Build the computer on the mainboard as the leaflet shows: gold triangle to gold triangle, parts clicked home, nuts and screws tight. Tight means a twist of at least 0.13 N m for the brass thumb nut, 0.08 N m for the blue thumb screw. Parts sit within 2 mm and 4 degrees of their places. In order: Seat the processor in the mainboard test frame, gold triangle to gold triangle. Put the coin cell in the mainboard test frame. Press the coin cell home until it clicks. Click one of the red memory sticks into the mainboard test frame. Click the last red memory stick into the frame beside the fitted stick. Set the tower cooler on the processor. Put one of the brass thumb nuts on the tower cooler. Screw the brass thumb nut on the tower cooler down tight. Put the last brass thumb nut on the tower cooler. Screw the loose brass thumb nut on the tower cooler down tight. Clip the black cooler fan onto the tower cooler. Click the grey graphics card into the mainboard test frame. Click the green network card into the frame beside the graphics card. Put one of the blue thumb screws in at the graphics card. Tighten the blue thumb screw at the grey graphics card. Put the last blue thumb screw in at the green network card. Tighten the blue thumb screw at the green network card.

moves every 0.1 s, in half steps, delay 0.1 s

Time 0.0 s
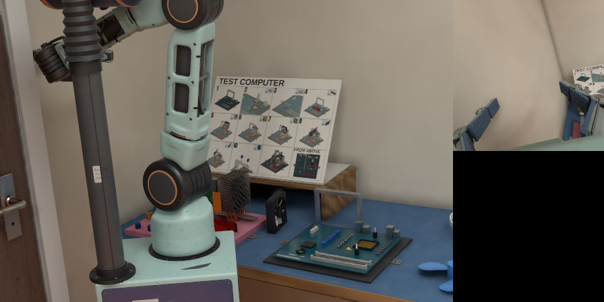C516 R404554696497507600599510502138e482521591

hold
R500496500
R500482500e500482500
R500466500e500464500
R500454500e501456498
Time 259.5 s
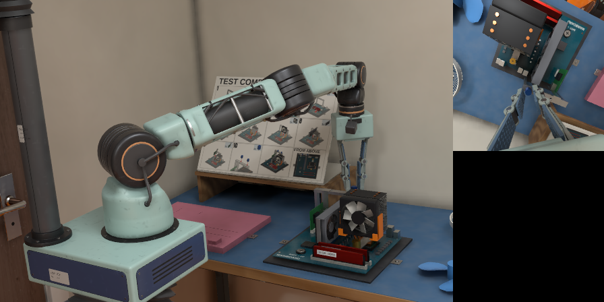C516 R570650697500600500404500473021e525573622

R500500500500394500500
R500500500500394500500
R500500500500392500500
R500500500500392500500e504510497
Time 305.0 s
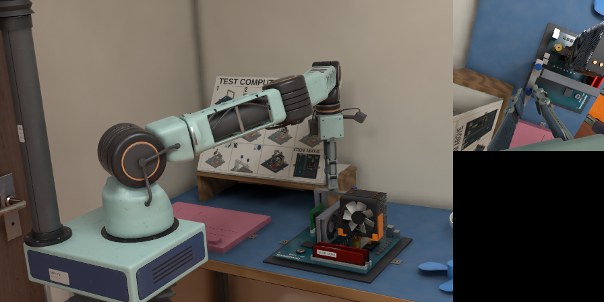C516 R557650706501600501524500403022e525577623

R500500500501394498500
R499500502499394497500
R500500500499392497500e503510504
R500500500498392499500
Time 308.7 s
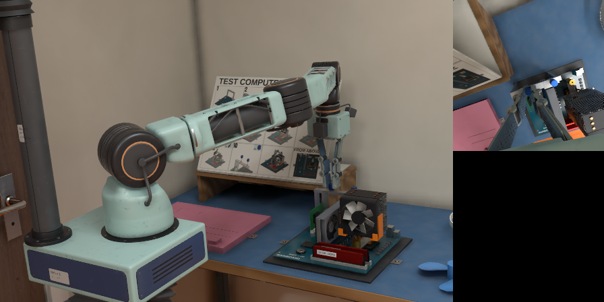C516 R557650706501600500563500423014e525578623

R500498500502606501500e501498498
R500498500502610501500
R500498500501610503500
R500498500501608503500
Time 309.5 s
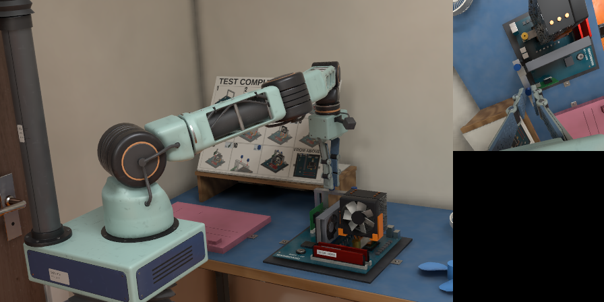C516 R557650706501600501419501441014e525576623

R500498500502602501500
R500498500502578501500
R500498500500548500507
R500500500499510502500
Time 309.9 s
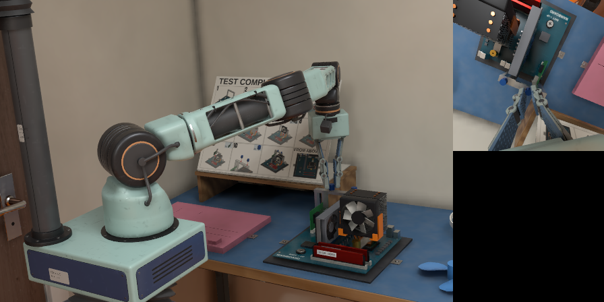C516 R557650705501600501400501503014e525575623

R500500500500472500500
R498502499500434500500
R498500499498406499500
R500500500498394499500
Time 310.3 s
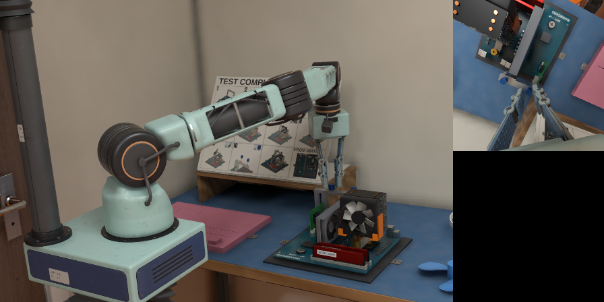C516 R557650705501600501404501473022e525575623

R501500503500392500500
R500500500501392498500e506512496
R500500500499392497500
R500500500498392499500
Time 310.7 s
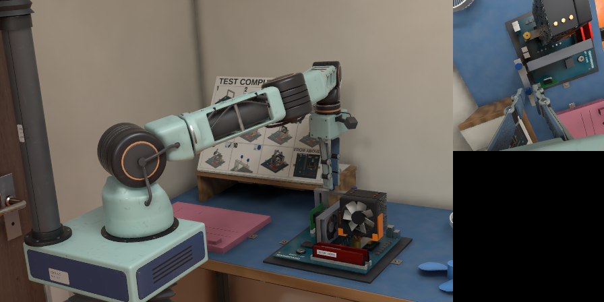C516 R557650706501600501454501411022e525577623

R500500500498394499500
R500502500501392498500
R500500500501392498500
R500500500498392499500
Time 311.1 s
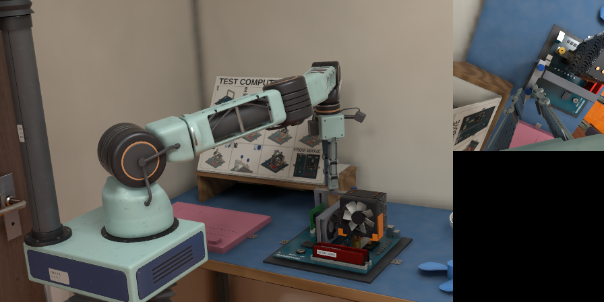C516 R557650706501600501533501406022e526578623

R500500500498392499500
R500500500500392500500
R501500498500392500500e503512499
R500500500499392497500
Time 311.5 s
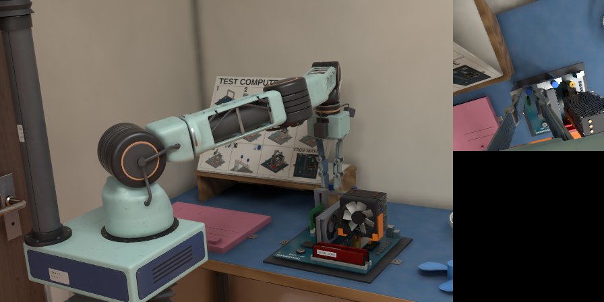C516 R557650706500600501592500460022e526579623

R500500500499394497500
R500500500500392500500
R500500500500392500500
R500500500498392499500
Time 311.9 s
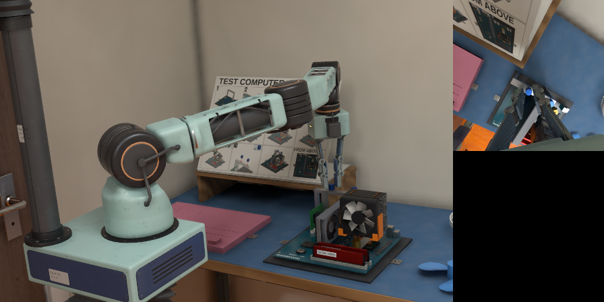C516 R557650705500600501592499539022e526580623

R500500500499394497500
R500500500501392498500
R500500500500392500500
R502500501498392499500
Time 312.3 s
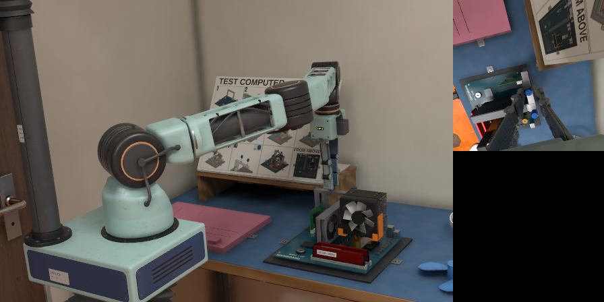C516 R557650706501600501535499594022e526580622

R500500500498396499500e499510502
R500500500498422499500
R500500500500452500500
R500500500500476500500
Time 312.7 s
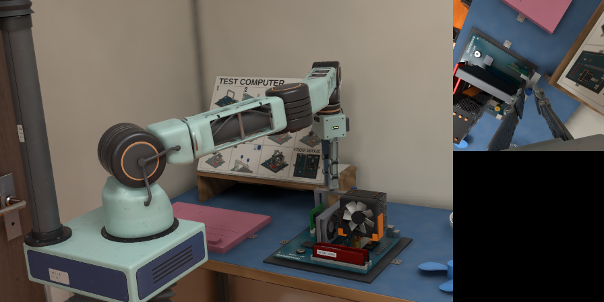C516 R557650706501600501470500595022e526581623

R500500500500492500500
hold
hold
R501500498500516500490
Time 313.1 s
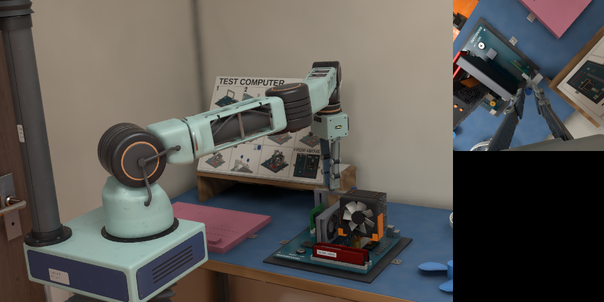C516 R557650706500600501463499593022e526581623

R501500498500538500500
R500500500500568500500
R500500500500594500500
R500500500502604501500
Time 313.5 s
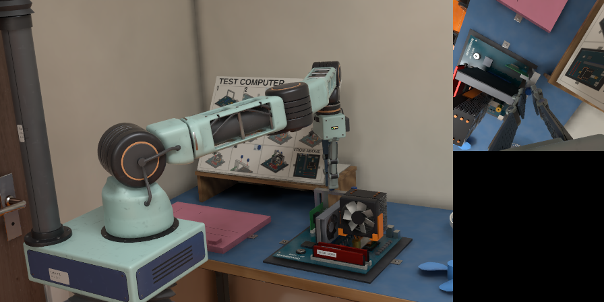C516 R557650706501600500501500600015e526580623

R500500500502606501500
R500500500502608501500
R500500500502608501500e503504499
R500500500501608503500
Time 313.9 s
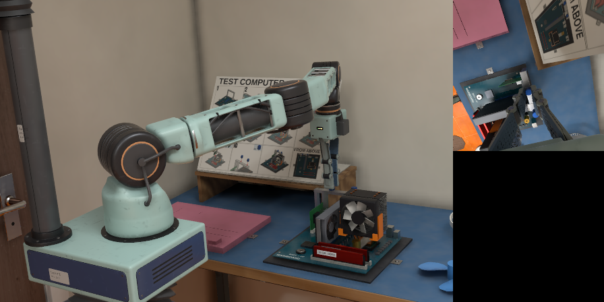C516 R557650706501600501573499568014e526580623

R500500500501608503500
R500500500500608500500
R500500500500606500500
R500500500502606501500
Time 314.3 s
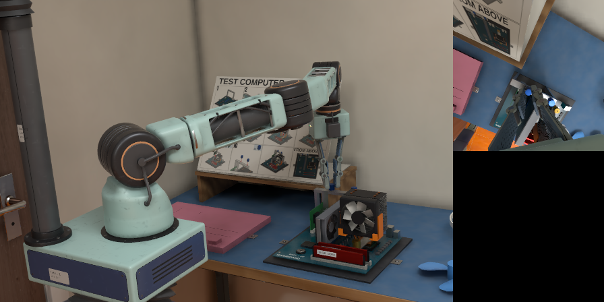C516 R557650706501600501600499494014e526579623

R500500500502608501500
R500500500501608503500
R500500500501606503500e500502504
R500500500500608500500
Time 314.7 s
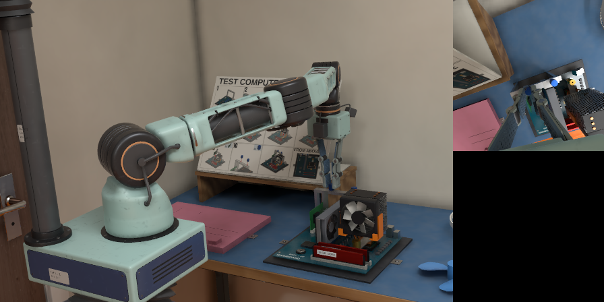C516 R557650706501600501564500423014e526578623

R500500500500608500500
R500500500502606501500
R500500500502606501500
R500500500501608503500
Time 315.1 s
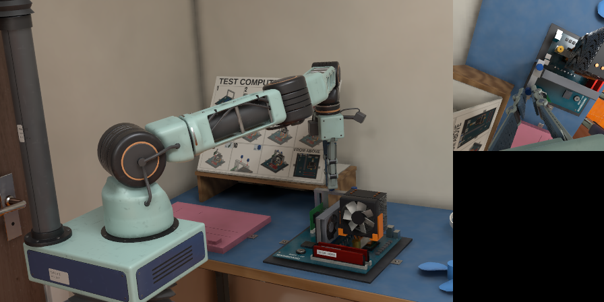C516 R557650706501600501488501401014e525577623

R500500500501608503500e499500502
R500500500500608500500
R500500500500608500500
R500500500502608501500
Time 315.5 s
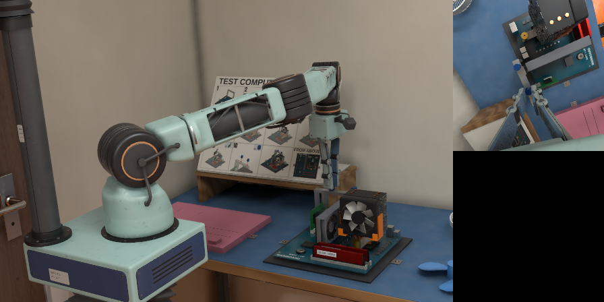C516 R557650706501600501419501441014e525576623

R500500500502602501500
R500500500501578503500
R500500500499546502510e498506499
R500500500500508500507
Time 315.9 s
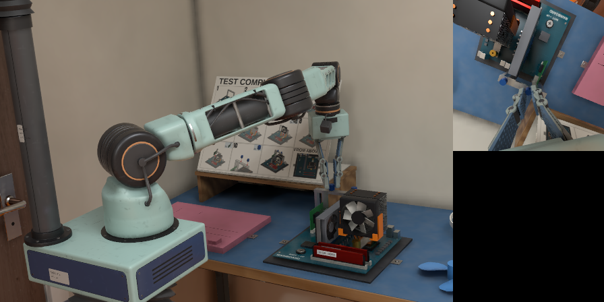C516 R557650706501600501400501503014e525575623

R500500500500472500500
R500500500500434500500
R500500500500406500500
R500500500499396497500
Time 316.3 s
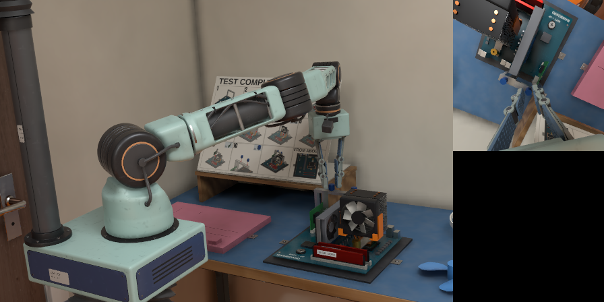C516 R557650706501600501404501472022e525576623

R500500500499394497500
R500500500498392499500
R500500500498392499500
R499500502500392500500
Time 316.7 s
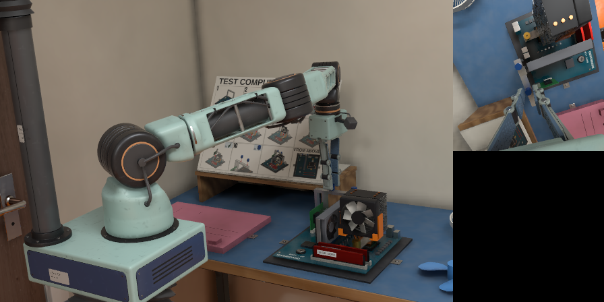C516 R557650705501600500454501411022e525577623

R500500500500392500500e503510499
R501500498499392497500
R500500500499392497500
R500500500500392500500
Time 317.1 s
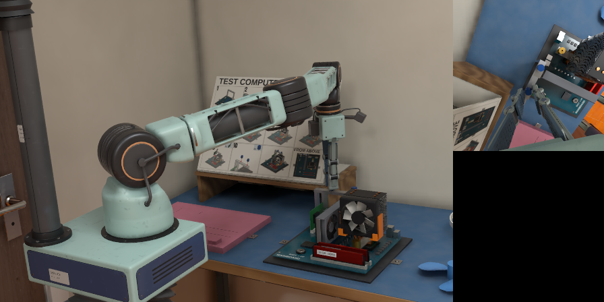C516 R557650706501600501533500406022e526578623

R500500500500394500500
R500500500499392497500
R500500500499392497500
R500500500498392499500e500508500
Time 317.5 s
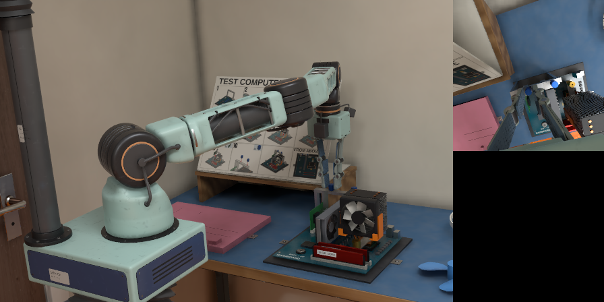C516 R557650706501600501592499460022e526578623

R500500500500394500500
R500500500500392500500
R500500500498392499500
R500500500498392499500
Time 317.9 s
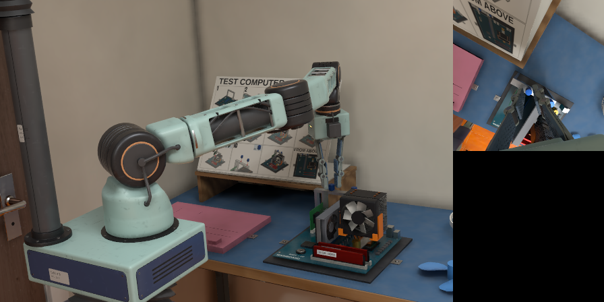C516 R557650705501600501592499538022e526579623

R500500500498390499500
R500500500501392498500e504510497
R499500502501394498500
R501500498498394499500
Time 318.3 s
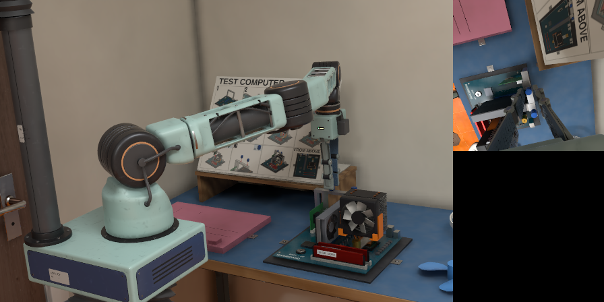C516 R557651706501600501534499594022e526581622

R500498500498398499500
R500500500500422500500
R500502500500450500500
R500500500500476500500
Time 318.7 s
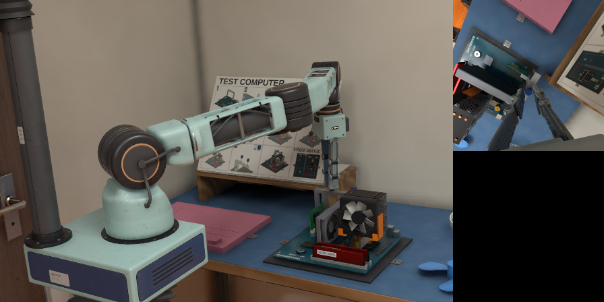C516 R557650705501600501470499595022e526581623

hold
hold
hold
R500500500500516500487
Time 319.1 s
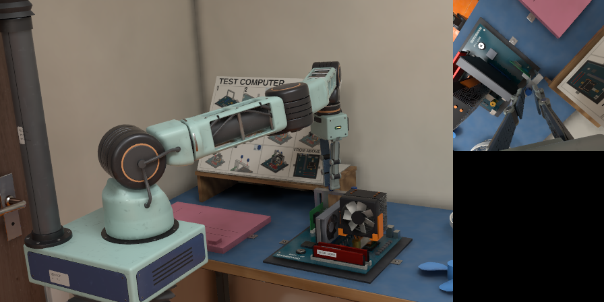C516 R557650706501600501464499593022e526581623

R500502500500536500500
R500500500500564500500
R500500500500588500500
R500500500500600500500
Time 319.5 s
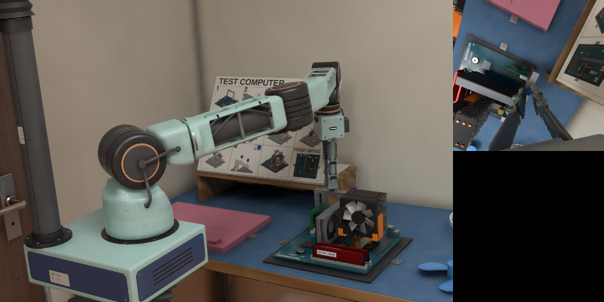C516 R557650706501600501508499600014e526580623

R500500500502602501494e503502499
R500500500502602501500
R500500500502602501500
R500500500502602501500
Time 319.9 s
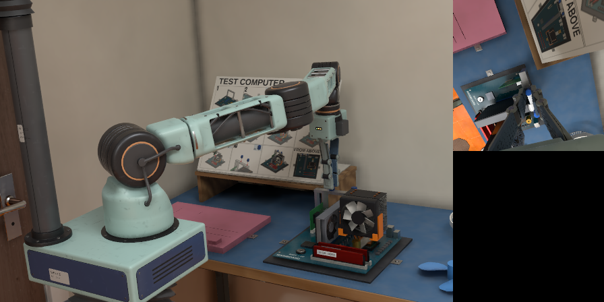C516 R557650706501600501575499566014e526580623

R500500500502602501500
R500500500502600501500
R500500500501602503500e500502500
R500500500501602503500
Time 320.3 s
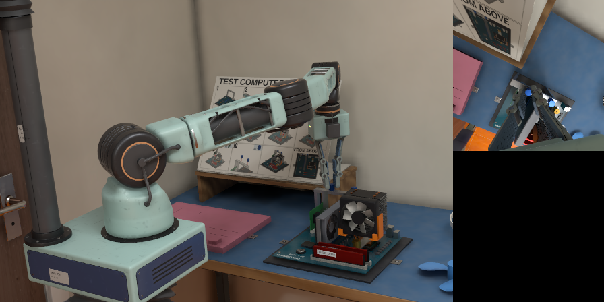C516 R557651706501600501600499495014e526579623

R500500500500602500500
R500500500500602500500
R500500500501602503500
R498500499502602501500
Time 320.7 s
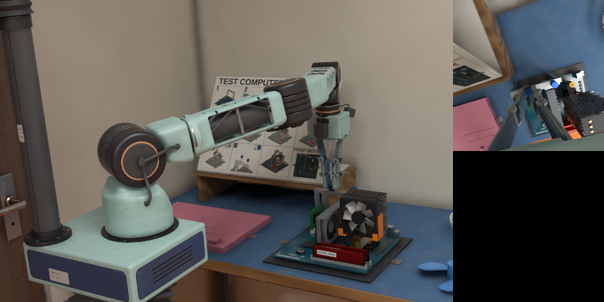C516 R557651706501600501568500427014e525578623

R498500499500600500500e500500496
R500500500501602503500
R500500500501602503500
R500500500502602501500
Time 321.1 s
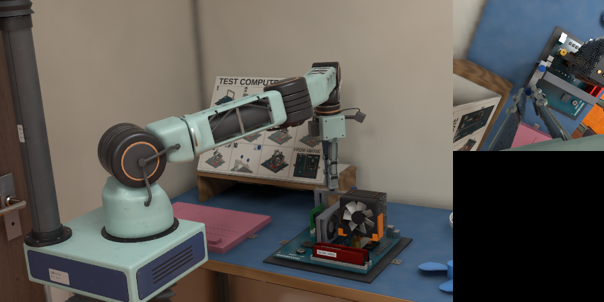C516 R557651706501600501498501400014e525578623

R498500499502602501500
R500500500501600503500
R500500500501600503500e499500502
R500500500500602500500
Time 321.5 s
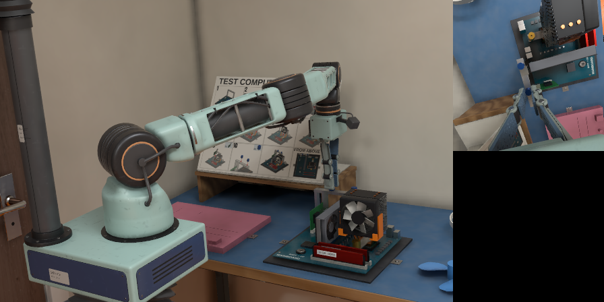C516 R557651706501600501429501430014e525576623

R500498500500598500500
R500498500502574501500
R500498500502548501500
R500498500500526500500
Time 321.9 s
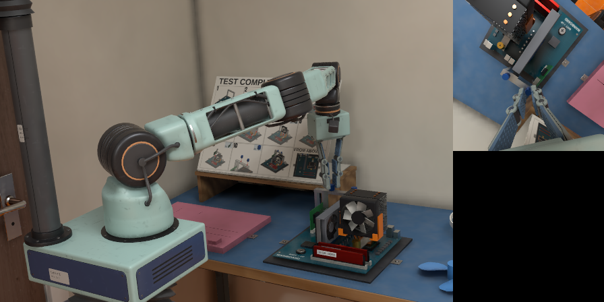C516 R557651706501600501403501478014e525575623

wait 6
R500496500
hold
hold
R500496500500516500500
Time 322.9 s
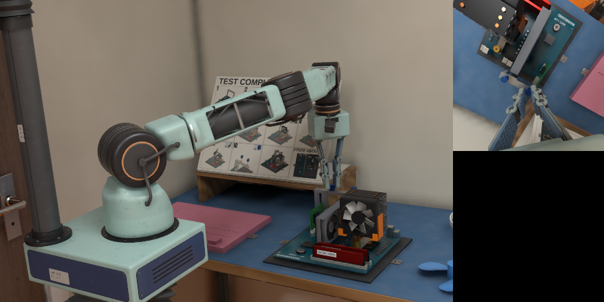C516 R557651706501600500402501482014e525575623

R500496500502530501500
R500496500502522501500
R500496500500508500500
hold
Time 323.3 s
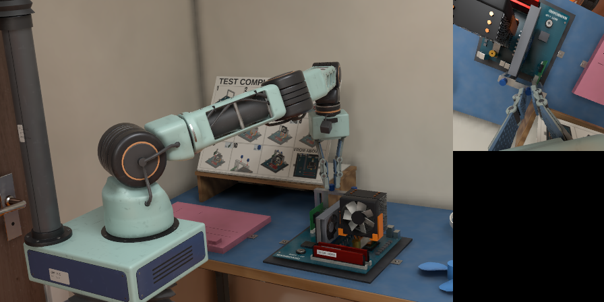C516 R557651706501600501400501495014e525575623

hold
R500496500500516500500
R500496500500530500500
R500498500500522500500
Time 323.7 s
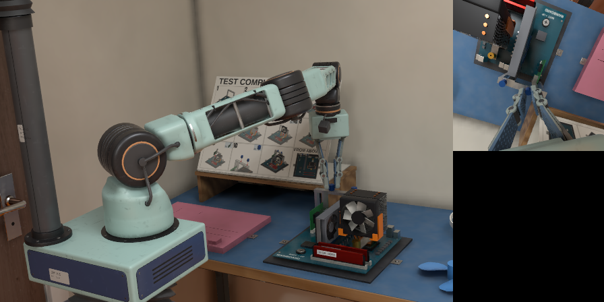C516 R557650706501600500400501507014e525575624

hold
hold
R500496500500484500510
R500496500501464498508e504506495
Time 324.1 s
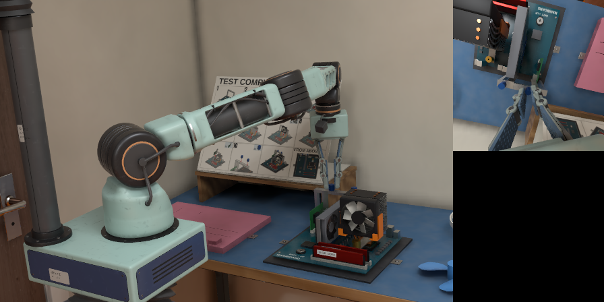C516 R557650706500600500400500505015e524575624

R499498497501434498500
R499502497498408499500
R500500500498398499500
R499500502498394499500
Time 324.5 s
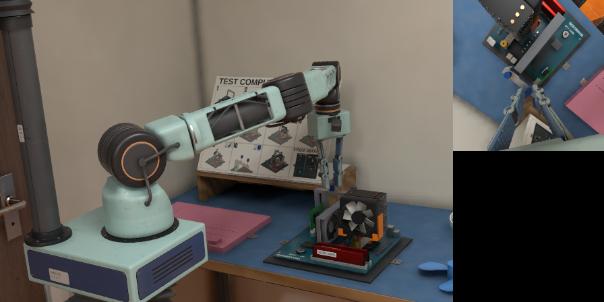C516 R557650706501600501416501446022e525576623

R500500500500394500500
R500500500500394500500
R500502500499394497500
R500502500499394497500e503510499
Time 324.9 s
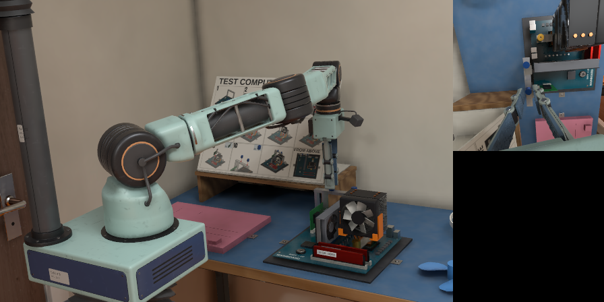C516 R557650706501600501481501402022e525577623

R500500500498396499500
R500500500500394500500
R500500500500394500500
R500500500499394497500
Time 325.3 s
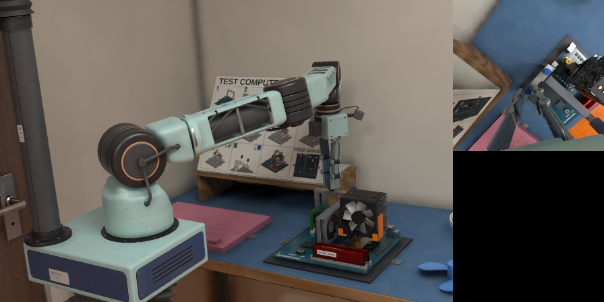C516 R557650705501600501557500418022e526578623

R500500500499394497500
R500498500500394500500
R502498501500394500500
R500500500498398499500e500512500
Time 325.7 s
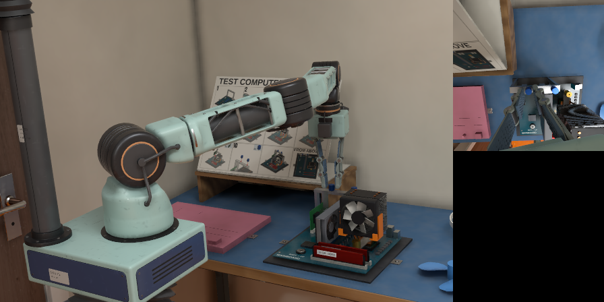C516 R557650706501600501599499484022e526578623

R500502500498424499500
R500502500500454500487
R500500500500492500500
R500500500500528500500
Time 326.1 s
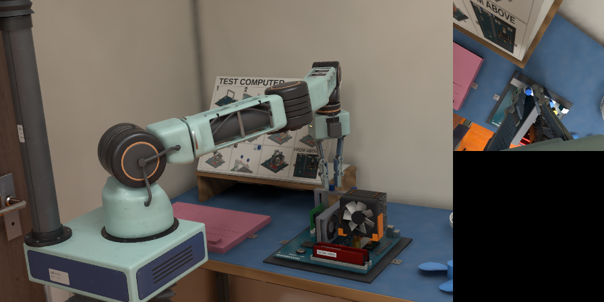C516 R557650706501600501598499520015e526580623

R500500500500562500500
R500500500502586501500
R500500500502594501493
R500500500500596500500
